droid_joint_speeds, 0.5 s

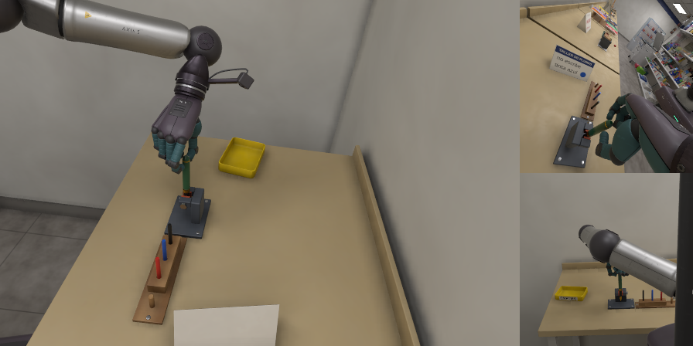R joints -49 70 -63 57 23 99 119, 582 131 142, 0 -6 -100, -47 -88 5, 13, tips 17 27 107, 18 67 108, 6 43 74, -10 40 66, -21 39 59. Torso joints 728. Camera 566 -447 582, 23 76 -61, 97 -20 12

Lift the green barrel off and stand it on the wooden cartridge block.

[0.13, 0.04, 0.04, -0.16, 0.14, 0.21, 0.33, 0.87, 0.000, 0.000, 0.000, 0.000, 0.000, 0.000, 0.000, 0.000, 0.000, 0.000, 0.000, 0.000, 0.000, 0.000, 0.000, 0.000]
